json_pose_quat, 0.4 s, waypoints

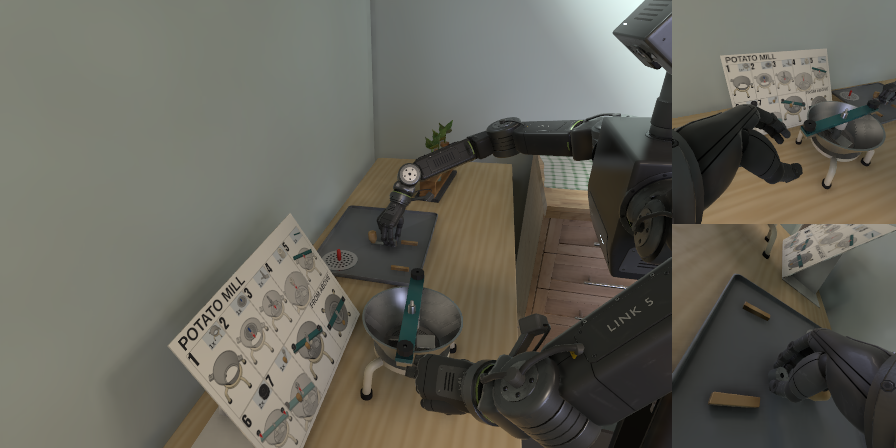R 583 -221 847, 0 0 -100, 40 92 0, 14, tips 13 24 104, 20 49 104, 5 51 105, -8 35 48, -18 35 43. L 365 417 1035, 0 -64 -77, -100 0 0, 37, tips 12 -15 104, 20 -64 105, 5 -64 106, -8 -34 56, -18 -32 50. Base. Camera 340 841 1498, 33 -82 -47, -94 -33 -7
{"right": {"position": [0.583, -0.221, 0.847], "rotation": [0.001, 0.202, 0.979, 0.000], "gripper": 0.014, "thumb": [0.013, 0.024, 0.104], "index": [0.020, 0.049, 0.104], "middle": [0.005, 0.051, 0.105], "ring": [-0.008, 0.035, 0.048], "little": [-0.018, 0.035, 0.043]}, "left": {"position": [0.365, 0.417, 1.035], "rotation": [0.240, 0.663, -0.666, 0.242], "gripper": 0.037, "thumb": [0.012, -0.015, 0.104], "index": [0.020, -0.064, 0.105], "middle": [0.005, -0.064, 0.106], "ring": [-0.008, -0.034, 0.056], "little": [-0.018, -0.032, 0.050]}, "base": [0.000, 0.000, 0.000]}

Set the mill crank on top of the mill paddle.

{"right": {"position": [0.561, -0.150, 0.905], "rotation": [0.001, 0.201, 0.980, 0.001], "gripper": 0.000, "thumb": [0.014, 0.044, 0.098], "index": [0.018, 0.042, 0.102], "middle": [0.005, 0.041, 0.101], "ring": [-0.008, 0.036, 0.047]}, "left": {"gripper": 0.036, "index": [0.020, -0.063, 0.106], "ring": [-0.008, -0.035, 0.055], "little": [-0.018, -0.032, 0.049]}}
